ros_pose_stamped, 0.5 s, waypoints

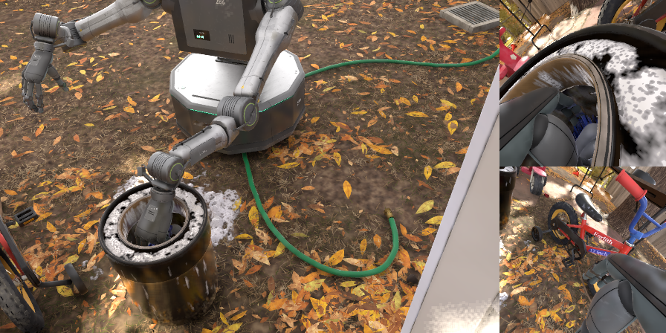R 567 -452 397, 0 0 -100, 100 0 0, 114, tips 18 -13 147, 25 124 148, 5 125 149, -15 125 145, -33 123 122. L 888 167 232, -10 3 -99, -99 11 11, 62, tips 18 -15 148, 29 -95 149, 8 -94 149, -12 -51 67, -26 -49 61. Camera 1436 763 1205, -65 -34 -68, -40 91 -7
right_pose: {position: {x: 0.5667, y: -0.4516, z: 0.3967}, orientation: {x: -0.707, y: -0.707, z: 0.001, w: 0.001}}
right_gripper: {position: 0.1142}
right_thumb: {thumb_x: 0.0177, thumb_y: -0.0126, thumb_z: 0.1470}
right_index: {index_x: 0.0251, index_y: 0.1241, index_z: 0.1484}
right_middle: {middle_x: 0.0047, middle_y: 0.1246, middle_z: 0.1491}
right_ring: {ring_x: -0.0149, ring_y: 0.1251, ring_z: 0.1447}
right_little: {little_x: -0.0334, little_y: 0.1229, little_z: 0.1224}
left_pose: {position: {x: 0.8882, y: 0.1667, z: 0.2321}, orientation: {x: 0.665, y: -0.745, z: -0.047, w: 0.028}}
left_gripper: {position: 0.0621}
left_thumb: {thumb_x: 0.0183, thumb_y: -0.0150, thumb_z: 0.1479}
left_index: {index_x: 0.0286, index_y: -0.0953, index_z: 0.1491}
left_middle: {middle_x: 0.0080, middle_y: -0.0945, middle_z: 0.1490}
left_ring: {ring_x: -0.0118, ring_y: -0.0511, ring_z: 0.0669}
left_little: {little_x: -0.0258, little_y: -0.0493, little_z: 0.0610}

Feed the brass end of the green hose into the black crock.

right_pose: {position: {x: 0.5667, y: -0.4517, z: 0.3967}, orientation: {x: -0.707, y: -0.707, z: 0.001, w: 0.000}}
left_pose: {position: {x: 0.8880, y: 0.1665, z: 0.2322}, orientation: {x: 0.665, y: -0.745, z: -0.050, w: 0.028}}
left_gripper: {position: 0.0735}
left_thumb: {thumb_x: 0.0181, thumb_y: -0.0092, thumb_z: 0.1480}
left_index: {index_x: 0.0285, index_y: -0.1022, index_z: 0.1490}
left_middle: {middle_x: 0.0079, middle_y: -0.1019, middle_z: 0.1490}
left_ring: {ring_x: -0.0118, ring_y: -0.0495, ring_z: 0.0716}
left_little: {little_x: -0.0258, little_y: -0.0473, little_z: 0.0649}
